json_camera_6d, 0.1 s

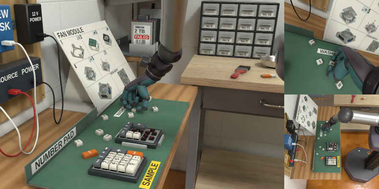R -26 58 1028, -6 99 11, -83 -11 55, 11, tips 17 29 107, 17 66 108, 7 44 74, -10 40 66, -21 39 59. Base. Camera 398, 1 -95 -33
{"arm": {"position": [-0.026, 0.058, 1.028], "rotation": [-0.558, 0.061, -0.828, -0.828, -0.107, 0.550], "gripper": 0.011, "thumb": [0.017, 0.029, 0.107], "index": [0.017, 0.066, 0.108], "middle": [0.007, 0.044, 0.074], "ring": [-0.010, 0.040, 0.066], "little": [-0.021, 0.039, 0.059]}, "base": [0.000, 0.000, 0.000]}

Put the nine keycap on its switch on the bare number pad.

{"arm": {"position": [-0.026, 0.058, 1.028], "rotation": [-0.557, 0.061, -0.828, -0.829, -0.107, 0.549], "gripper": 0.007, "thumb": [0.017, 0.033, 0.107], "index": [0.018, 0.060, 0.108], "middle": [0.007, 0.044, 0.074], "ring": [-0.010, 0.040, 0.066], "little": [-0.021, 0.039, 0.059]}, "base": [0.000, 0.000, 0.000]}
